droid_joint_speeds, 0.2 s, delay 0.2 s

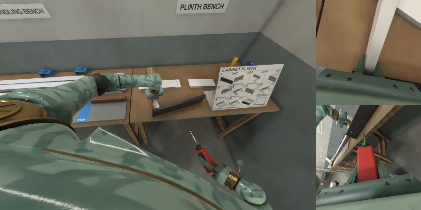R joints -19 37 -21 100 -84 44 -66, 273 -151 49, 36 84 -41, 54 -54 -64, 42. L joints 58 33 -81 71 83 -85 -69, 504 254 55, 7 9 -99, 70 -71 -2, 18. Torso joints 462. Base. Head 25 55. Camera 96 31 668, 51 24 -82, 43 -90 0

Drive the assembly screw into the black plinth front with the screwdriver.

[0.00, 0.00, 0.00, 0.00, 0.00, 0.00, 0.00, 0.71, 0.02, 0.01, -0.24, 0.60, -0.56, -0.50, 0.95, 1.00, 0.000, 0.000, 0.000, 0.00, 0.00, 0.00]
